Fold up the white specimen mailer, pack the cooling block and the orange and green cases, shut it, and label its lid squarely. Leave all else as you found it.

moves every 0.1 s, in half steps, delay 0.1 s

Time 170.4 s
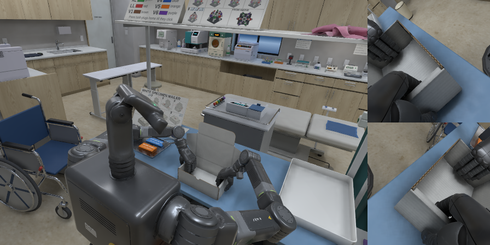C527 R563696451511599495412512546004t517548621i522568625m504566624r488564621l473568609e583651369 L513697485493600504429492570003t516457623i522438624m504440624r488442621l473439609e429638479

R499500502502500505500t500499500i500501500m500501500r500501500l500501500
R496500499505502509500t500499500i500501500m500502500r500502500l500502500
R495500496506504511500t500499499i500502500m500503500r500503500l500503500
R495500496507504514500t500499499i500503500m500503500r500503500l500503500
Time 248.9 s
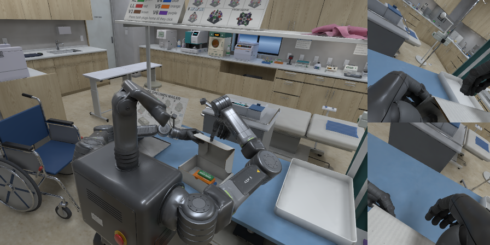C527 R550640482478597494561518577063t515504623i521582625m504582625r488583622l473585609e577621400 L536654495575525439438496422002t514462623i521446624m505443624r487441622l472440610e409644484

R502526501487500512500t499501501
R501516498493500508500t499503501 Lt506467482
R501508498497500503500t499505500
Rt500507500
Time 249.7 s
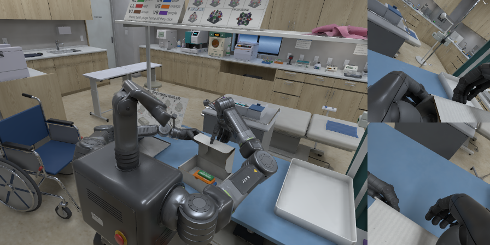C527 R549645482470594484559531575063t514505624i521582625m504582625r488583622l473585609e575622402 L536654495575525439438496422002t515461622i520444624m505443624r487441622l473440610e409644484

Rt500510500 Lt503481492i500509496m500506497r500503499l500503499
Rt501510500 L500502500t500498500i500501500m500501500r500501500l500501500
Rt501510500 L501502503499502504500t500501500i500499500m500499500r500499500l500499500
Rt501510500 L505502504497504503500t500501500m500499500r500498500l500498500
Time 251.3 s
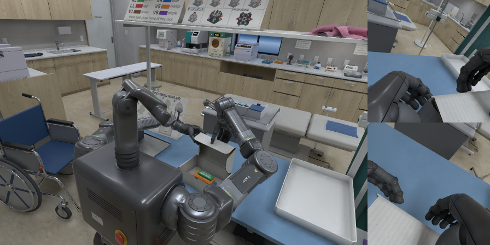C527 R550645482470594484559531575056t515512624i521582625m504582625r488583622l473585609e575622402 L534655498555549432425493434051t515490624i521424626m504423625r487423622l472420609e415637487

L460494520529502524500t499496500
R501500498 L468488515529502524500
L474482516527502524500e498450506
L471480519527502524500t500498500
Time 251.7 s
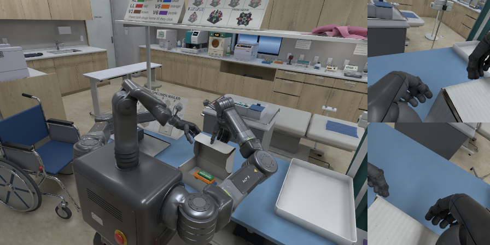C527 R549645482470594484559531575057t515510624i521582625m504582625r488583622l473585609e575622402 L526656502545569443426493433056t515490624i521419626m504418625r487418622l472415609e412629488

L468486532522504520500t500494500i500505500m500505500r500505500l500505500
L471498555513508510500t500489500i500511500m500511500r500511500l500510500
Rt500503500 L479512574503510503500t500496500i500505500m500505500r500506500l500506500
L490524580500512500500t501490499i500504499m500502499r500505500l500506500
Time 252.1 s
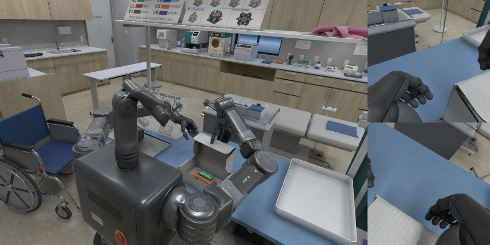C527 R549645482470594485559531575057t516510624i521582625m504582625r488583622l473585609e575622402 L520654508534581452425493434045t515484624i521424626m504423625r487423622l472421609e411623488

L497538566496514500500t500501500i500503500m500502500r500503500l500501500
Rt500504500 L507560535490518503500t500497500i500505500m500505500r500506500l500505500
L516576504482520508500t500498500i500504500r500506500l500505500
Rt501505500 L525580482476520512500t500496500i500505500m500505500r500506500
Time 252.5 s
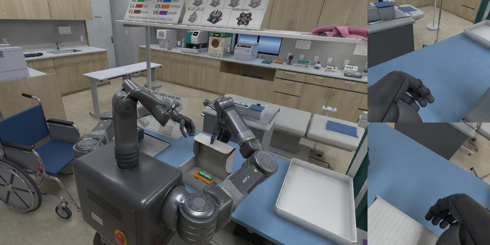C527 R549645482470594484559531575058t515509624i521582625m504582625r488583622l473585609e575622402 L518661521529579446419490442036t515479624i521429625m504428625r487430622l472426609e420628489

L531574471473518515500t500496500i500505500m500505500r500506500l500505500
L535572462471516514500i500505500m500505500r500506500l500505500
Rt501505500 L531558465476512512500t500497500i500505500m500505500r500506499l500505500
Rt500506500 L518534477t500496500i500505500m500505500r500506499l500506500
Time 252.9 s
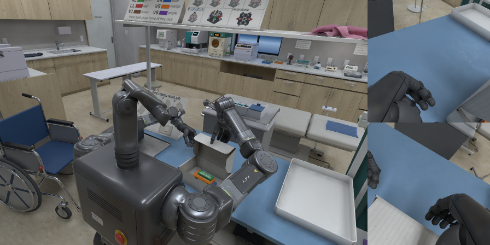C527 R549645482470594484559531575058t515510624i521582625m504582625r488583622l473585609e575622402 L523676516515570430414474456025t515475624i521436625m504434625r487437622l472433609e438635487

L506508491497502503500t500496500i500505500m500505500r500506500l500506500
Lt500496500i500505500m500505500r500505500l500506500
Lt500496500i500506500m500505500r500505500l500506500
Lt500496500i500506500m500505500r500504500l500506500
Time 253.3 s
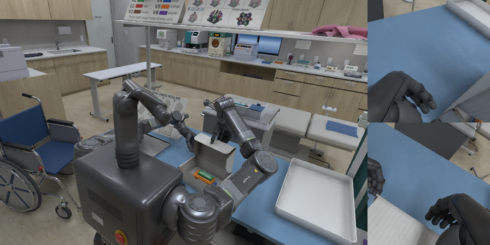C527 R549645482470594485559531575056t515511624i521582625m504582625r488583622l473585609e575622402 L525680514511566425413469460014t515471624i521442626m504441625r487445622l472440609e445636485

Lt500496500i500506500m500505500l500505500
Lt500495500m500505500
Lt500495500m500504500
L515506484500502500500t499495500m500503500
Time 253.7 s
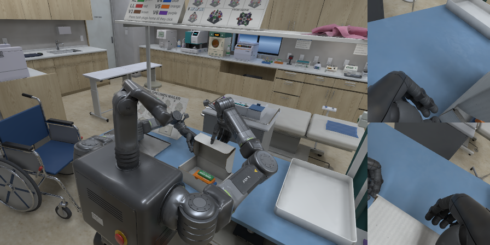C527 R549645482470594485559531575056t515512624i521582625m504582625r488583622l473585609e575622402 L525680514511566426414469460003t516466624i521448626m504447625r487449622l472446610e445636485

Rt500503500 L535518471500506500500t499495500
L551528458500508500500t500495500e554504478
L556526456t501496499i500503499m500501499
L556520456502504501500t502483494i499510496m500504498
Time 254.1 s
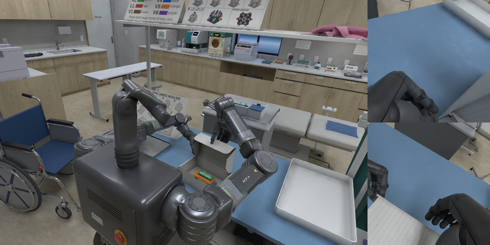C527 R549645482470594484559531575056t515512624i521582625m504582625r488583622l473585609e575622402 L531684510509566425412469463000t515460625i521449626m504450625r487449622l472447609e451637483

L556514456t503477490i499513494m500506497
L556510451t502483493i499510496m500504498
L553506448t501494498i499506498m501501500
Rt499503500 L547502441t501501500i500502499m501500500
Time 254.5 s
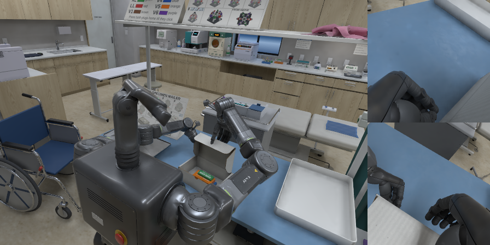C527 R550645482470594485559531575056t516511624i521582625m504582625r488583622l473585609e575622402 L542687502507566425412469465000t514456623i522449626m503451624r487449622l472447609e459638479

L541500441i500503499
R492506488504502495500 L526498457t500499499
R481512473510506491500 L512498477
R472518461516506487500e525520469 Lt500498499
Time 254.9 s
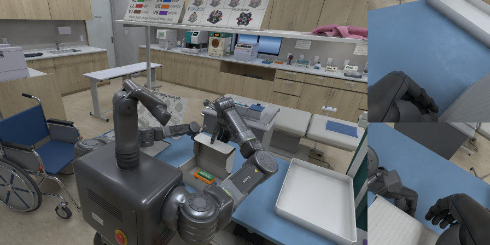C527 R549645482471594485559530575056t515511624i521582625m504582625r488583622l473585609e575623402 L550688492507566425412469465000t515459624i521449626m504451625r487449622l472447609e460640478

R470520458517506485500t499501500i500502500m500502500r500501500l500501500e526518467
R469526460516504487500
R472530463514504486500t498500500i500501500r500501500
R472534467514502486500
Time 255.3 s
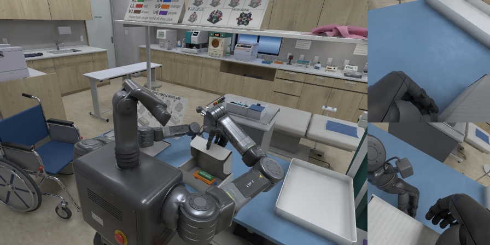C527 R543650474479598497565516575058t516511624i521584625m504584625r488584622l473586609e580627395 L550688491507566425412469464000t515459624i521449626m504451625r487449622l472447609e460640478

R475538471513500488500t498499500i500501500m500501500r500502500l500501500
R478544474513500488500t498497500i500502500m500503500r500503500l500503500 Lt500497499
R480548475514500486500m500502500 Lt501497500i499503499
R481548477515500484500
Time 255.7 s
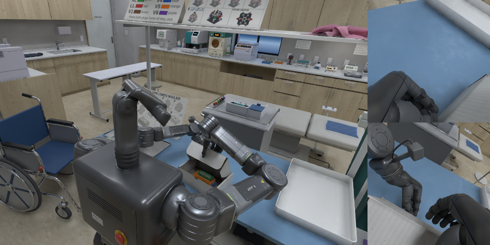C527 R539656469486599505566505575062t515507624i521585625m504585625r488586622l473588609e582631393 L550688491507566425412469464000t515459624i521449626m504451625r487449622l472447609e460640478

R482548480517500485500i500501500 Lt501497499
R488534487513500488500
Rt499503500
Rt500504500i500498500r500497500l500498500
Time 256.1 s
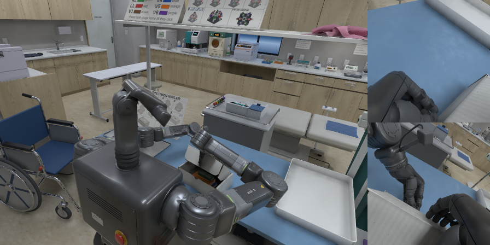C527 R537664466495599516566491575068t514504624i521587625m504587625r488587622l473589609e582637390 L550688491507566425412469464000t515459624i521449626m504451625r487449622l472447609e460640478

Rt501509500i500496500m500498500r500494500l500494500
Lt500497499i500503499
Rt501509500m500497500r500499500l499497500
R499502497t501509500i500496500m500497500l500498500
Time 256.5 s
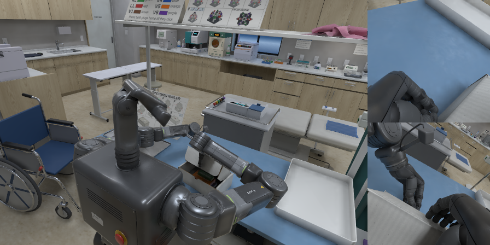C527 R537664466496599516566491575065t514506624i521585625m504586625r488585622l473583609e582637390 L551688491507566425412469464000t515459624i521449626m504451625r487449622l472447609e460640478

hold
R497508497501500498500t500504500i500498500m500498500
R496518494504500495500t500499500i500499500m500499500l500501500
R493528491510500491500t500499500i500501500m500501500r500501500l500502500
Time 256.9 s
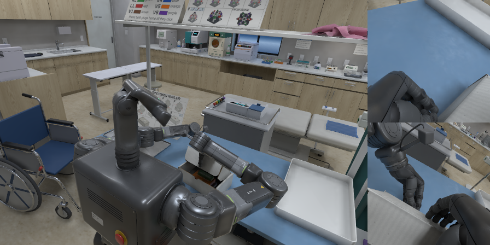C527 R537664466496599516566490575064t514506624i521585625m504586625r488586622l473582609e582637390 L550688491507566425412469464000t515459624i521449626m504451625r487449622l472447609e460640478

R492534488513500490500t500499500i500502500m500502500r500502500l500503500
R491534490513500488500t500499500i500503500m500503500r500503500l500503500
R491534490513500488500l500503500
R488528487513500488500t500512501i500495500m500497500r500499500l500499500e497514497
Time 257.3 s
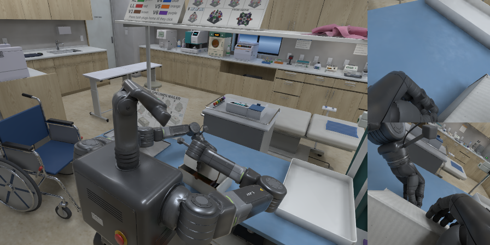C527 R535669464502597524564480574072t515501624i521587625m504589625r488588622l473585609e582641389 L550688491507566425412469464000t515459624i521449626m504451625r487449622l472447609e460640478

R483520483513500490500r500499500
R484512481507500492500m500495500
R488506487t500508500m500494500r500498500
R494502493501500498500
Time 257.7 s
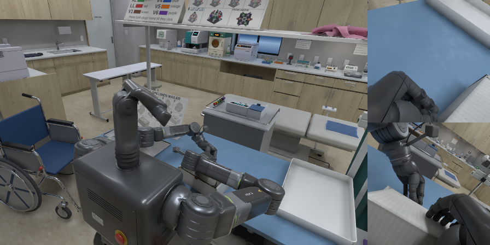C527 R533673462509594532563470572067t515507625i521587625m504590625r488589621l473584609e581643389 L551688491507566425412469464000t515459624i521449626m504451625r487449622l472447609e460640478

hold
hold
R487502499494500500500t500504500m500496500
R477504499489502500500t500501500i500499500m500499500
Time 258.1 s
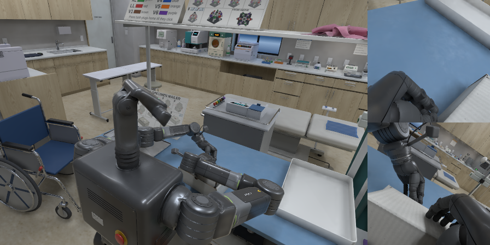C527 R533673461510594533562468572066t515507625i521586625m504590625r488588621l473584609e581643389 L550688491507566425412469464000t515459624i521449626m504451625r487449622l472447609e460640478

R473504498481502505500t500499500i500501500m500501500r500501500
R477506497475500514500t500497500i500502500m500502500r500502500l500502500
R488508497472500521500t500496500i500502500m500502500r500503500
R494510498473500524500t500497500i500502500m500501500r500503500l500503500
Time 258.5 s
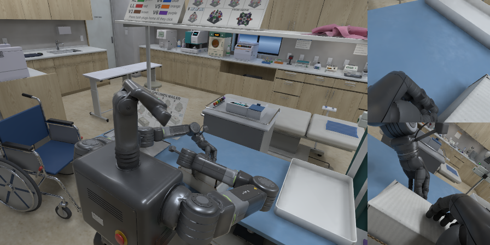C527 R529674461508597522564478574068t515507625i521588625m504593625r488588621l473585609e578644393 L550688491507566425412469464000t515459624i521449626m504451625r487449622l472447609e460640478

R500514500473500526500t500496500i500504500m501502500r500505500l500504500
R500516500473500524500e504502495
R500512500483500517500r500502500l500501500
hold
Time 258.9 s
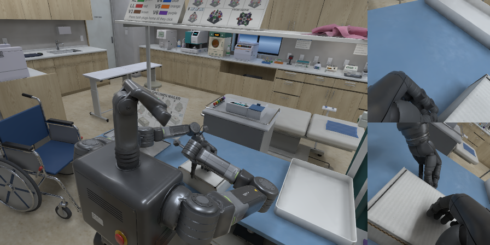C527 R528677460492600504565503576076t514503625i521591625m504596625r487593622l473590609e578645393 L550688491507566425412469464000t515459624i521449626m504451625r487449622l472447609e460640478

Rm500500501
hold
hold
R499492497 L481468525t501499499i500501499m500499500r500499500l500499500
